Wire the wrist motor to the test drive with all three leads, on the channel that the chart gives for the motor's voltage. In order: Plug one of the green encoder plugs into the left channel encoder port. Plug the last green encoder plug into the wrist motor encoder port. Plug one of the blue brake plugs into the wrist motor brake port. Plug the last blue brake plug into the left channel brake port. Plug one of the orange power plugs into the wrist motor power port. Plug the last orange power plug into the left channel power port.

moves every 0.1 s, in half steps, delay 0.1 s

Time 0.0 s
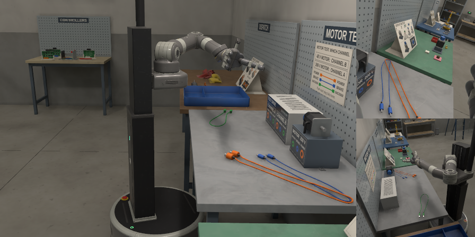C518 R577558652527507404407478472152t500408676i530590678m500590678r470590678e528543812

hold
B500500498
B500500494
B500500489
B500500483
B500500477
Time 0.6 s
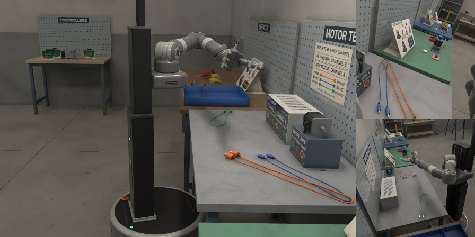C518 R575558650525507403406478474152t500408676i530590678m500590678r470590678e529543811

R499500499 B500500472
B500500467
B500500462
B500500457
B500500452
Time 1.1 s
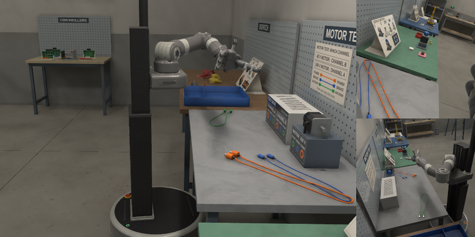C518 R565557637513507401404478486152t500408676i530590678m500590678r470590678e539543804

B500500448
B500500443
R499500499 B500500439
B500500436
B500500433
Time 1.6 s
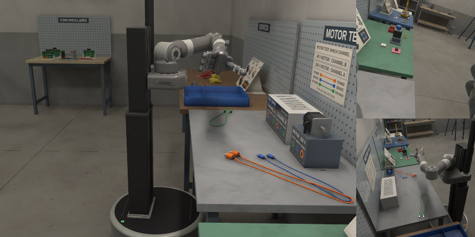C518 R545557618491507401403477507152t500408676i530590678m500590678r470590678e555543787

B500500429
B500500426
B500500423
R499500499 B500500421
B500500419
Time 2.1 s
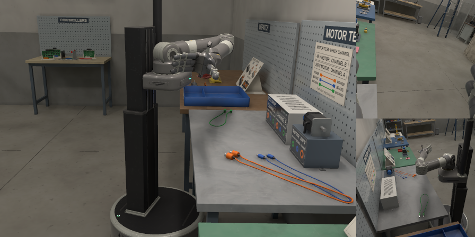C518 R512558601463507407409477534152t500408676i530590678m500590678r470590678e569542761

B500500419
B500500418
B500500416
B500500415
B500500416
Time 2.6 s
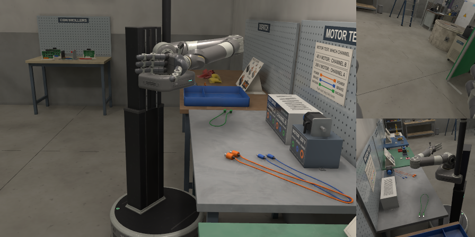C518 R472558594436507423424477561152t500408676i530590678m500590678r470590678e577542728

B500500416
B500500417
B500500418
B500500420
B500500422
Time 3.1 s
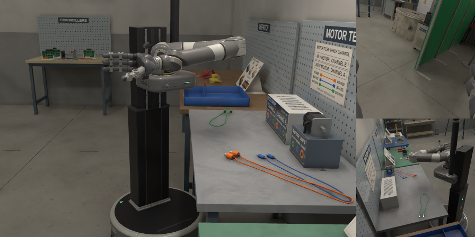C518 R431558600415507448447477582152t500408676i530590678m500590678r470590678e573542693

B500500424
B500500426
B500500429
B500500433
B500500436
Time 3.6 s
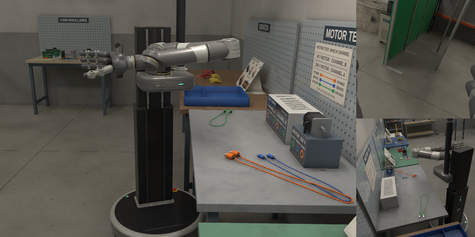C518 R398558616404507474473478594152t500408676i530590678m500590678r470590678e560542665

B500500440
R501500499 B500500444
B500500449
B500500453
B500500458
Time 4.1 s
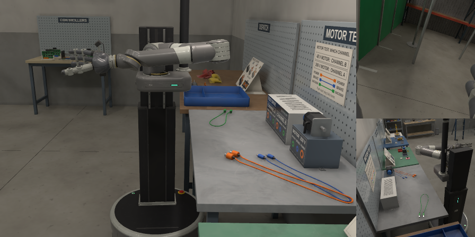C518 R376558634400507495494478597152t500408676i530590678m500590678r470590678e545543646

B500500463
B500500468
B500500473
B500500478
B500500484
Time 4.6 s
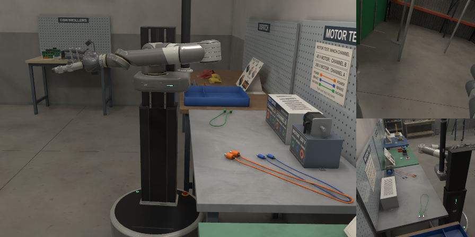C518 R366558646401507508506478597152t500408676i530590678m500590678r470590678e534543636

R501500499 B500500490
B500500495
B504500499
B514500500
B526500501
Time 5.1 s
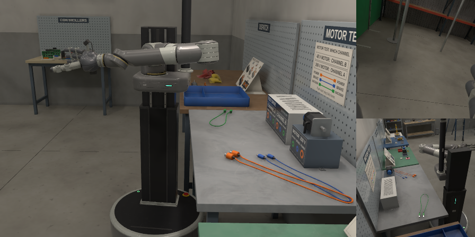C518 R364557648401507511509478597152t500408676i530590678m500590678r470590678e531543634

B537500501
B546500500
B554500500
B559500500
B562500500
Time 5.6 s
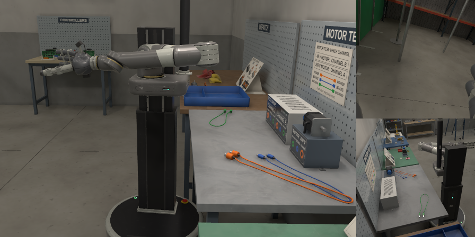C518 R361558623401507511509478597152t500408676i530590678m500590678r470590678e528543612

B563500500
B562500500
B557500500
B550500500
B542500500
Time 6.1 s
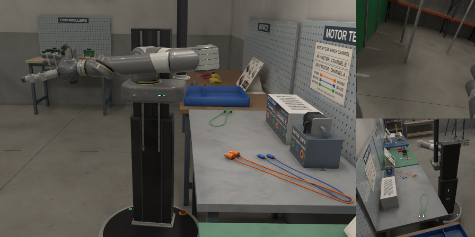C518 R357558590401507511509477597152t500408676i530590678m500590678r470590678e524543578

B532500500
B520500500
hold
B501500504
B499500509
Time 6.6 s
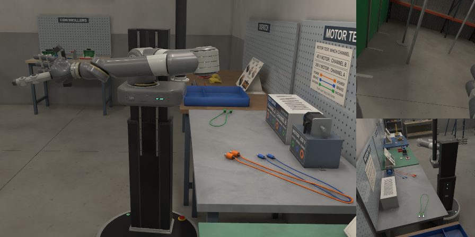C518 R356558578401507511509477597152t500408676i530590678m500590678r470590678e522543564

B500500516
B500500522
R501500499 B500500529
B499500535
B500500541
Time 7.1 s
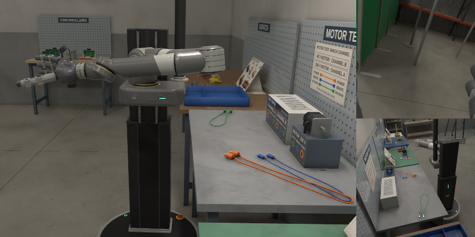C518 R362558570400507503501478597152t500408676i530590678m500590678r470590678e528543568

B500500546
B500500551
B500500556
B500500561
R501500499 B500500565
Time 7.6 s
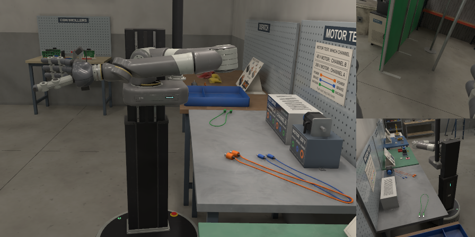C518 R380558552402507483482478596152t500408676i530590678m500590678r470590678e543543582

B500500569
B500500572
B500500575
B500500578
B500500580
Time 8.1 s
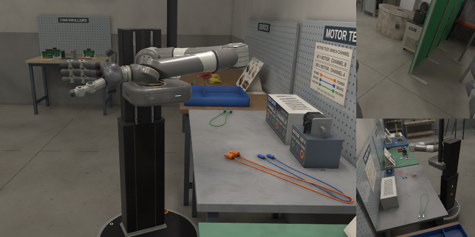C518 R411558534410507457456477587152t500408676i530590678m500590678r470590678e558543607

B500500581
B500500583
B500500583
B500500583
B500500583
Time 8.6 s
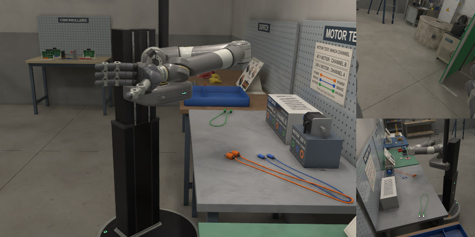C518 R450558524428507431431477569152t500408676i530590678m500590678r470590678e568543639

B500500582
B500500580
B500500578
B500500576
B500500572
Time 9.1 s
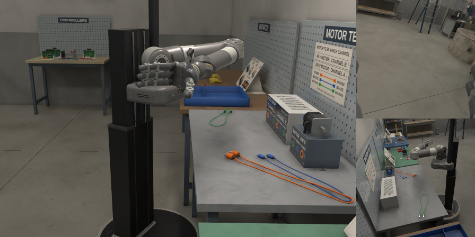C518 R490558527453507412413477545152t500408676i530590678m500590678r470590678e566543673

B500500569
B500500565
B500500561
B500500556
B500500551
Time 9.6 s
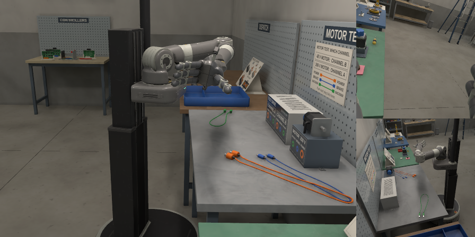C518 R521558538476507403405478522152t500408676i530590678m500590678r470590678e557543700

B500500546
R499500499 B500500541
B500500535
B500500529
B500500523
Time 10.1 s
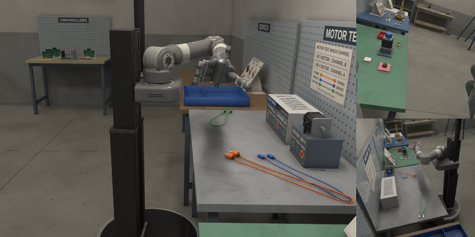C518 R538558549492507401403478506152t500408676i530590678m500590678r470590678e548543715

B500500516
R499500499 B500500509
hold
R499500499
hold
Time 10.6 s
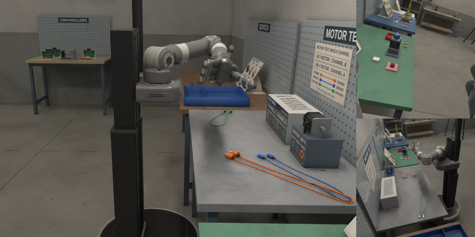C518 R542558552497507400403477502152t500408676i530590678m500590678r470590678e544543720

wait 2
Ri500503499r500503499
Ri500513494r500513494
Ri500520490r500520490
Ri500528483r500528483
Ri500521485r500521485
Ri500511491r500511491
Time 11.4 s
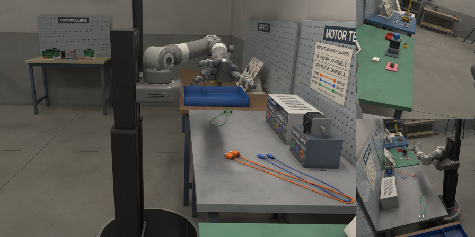C518 R542558552497507400403478502152t500407676i530611668m500590678r470611668e544543720

Ri500505496r500505496
hold
Rt500501500i500507494m500499500r500507494
R503506516504502499500t500509500m500491500
R509514543511502498500t500512500m500488500
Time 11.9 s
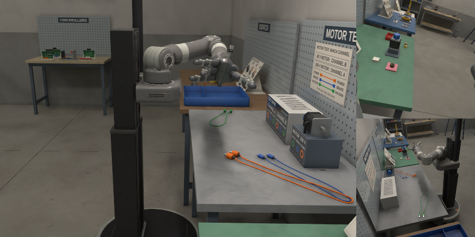C518 R542558552497507400403478502152t500408676i530622660m500590678r470622660e544543720

R513520569518504500500t500511499m500489499
R517526587526508498500t500509499m500490499
R522532596528508499500t500507500m500489500
R520534597528508499500t500507500m500488500e415474547
R520532597530508497500t500507500m500488500e422464536
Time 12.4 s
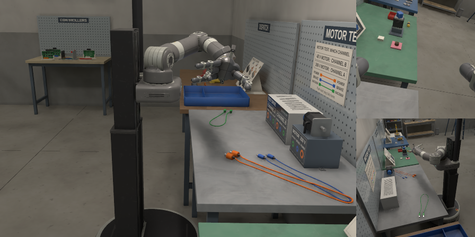C518 R546564572493525403402479502125t500423676i530625657m500572678r470625657e525539734

R522532596530508497500t500507500m500488500e431460525
R520534597530510497500t500508500m500488500e440460517
R522534599530510497500t500508499m500488500e447460510
R523532597530508497500t500509499m500488500e453456505
R522532596530508497500t500509500m500488500e460454498
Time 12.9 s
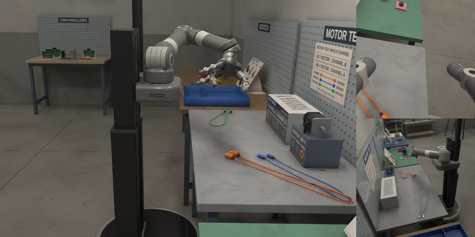C518 R552574600487550414402481504097t500433676i530625657m500553678r470625657e506530741

R519534596530508497500t500509500m500488500
R520536597530506497500t500510500m500488500
R522534596531506496500t500510500m500488500
R522534596533508497500t500510500m500488500e487452485
R522534596531508499500t500512500m500489500e490450482
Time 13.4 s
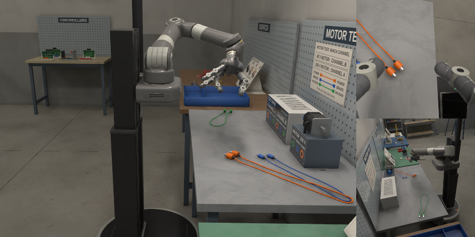C518 R557584627485571431402483504066t500446676i530625657m500535678r470625657e495520740

R522534596530506497500t500512500m500495500
R520536597531506496500t500512500m500496500
R520534597531506496500t500512500
R522534596531506496500t500512500
R522536596531506496500t500508500
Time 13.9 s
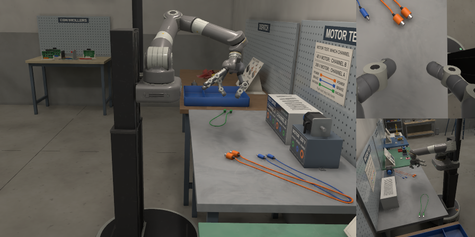C518 R562594655483587454401484506040t500462676i530625657m500525678r470625657e492511737

R522536596531506496500t500508498i500498502m500485496r500498502
R521534595531506496500t500504500i500500499m500499500r500500499e508476485
R519534596531506496500t500508498i500499501m500491497r500499501e509480486
R520536597531506496500t500502501i500502498m500507502r500502498e509488492
R520536597530506494500e510494493
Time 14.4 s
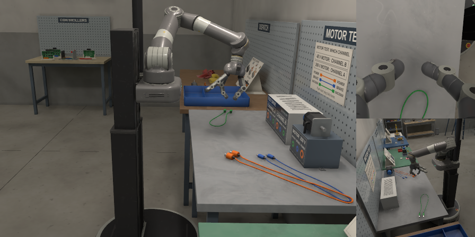C518 R568604682485597480401486507022t500473675i530622659m500518677r470622659e493507734

R522536596530506494500e510496496
R522536596530504494500e513502499
R522536596530504494500e514506501
R522536596530506494500e513510502
R522536596530506494500e512516505
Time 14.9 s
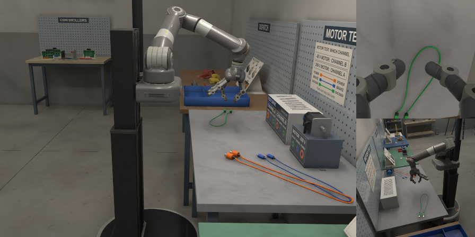C518 R573614710488599507401487508027t500474676i530623659m500524678r470623659e495507734

R521536595527504494500
R521536595526504496500
R522536596524504494500
R522538596524504494500
R520538597524504494500
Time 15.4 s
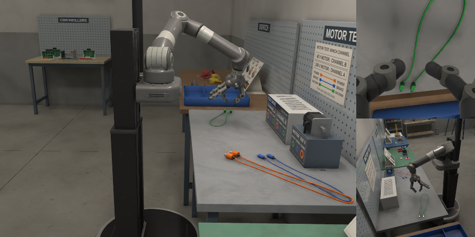C518 R579624737492595530401489509027t500474676i530623659m500524678r470623659e498514737

R522538596524504494500e511542515
R522536596523504496500e511546515
R522536596523504496500e511544512
R520534585522504494500e511540509
R515526567517502495500e507532507
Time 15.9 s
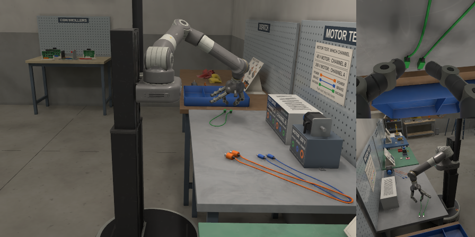C518 R584634765496587549401490510027t500474676i530623659m500524678r470623659e502525740

R510518547513502496500
R509512527509502498500
R505506514
hold
hold
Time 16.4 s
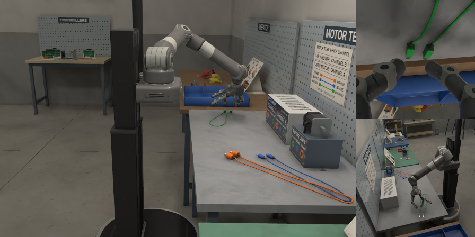C518 R587639777498582557401491510027t500474676i530623659m500524678r470623659e503531742

R503502500
R504518507501498499500
R506536516500496497500
R509546525499494499500
R507550529e512548505
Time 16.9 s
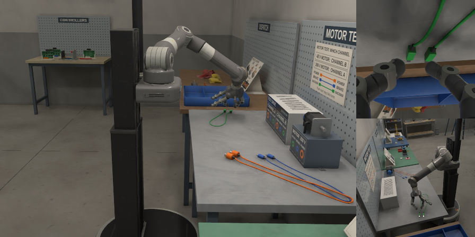C518 R587643779498582558401492508027t500474676i530623659m500524678r470623659e505534742

R506538524
R502522520
R501510516
R501506510
R501504507
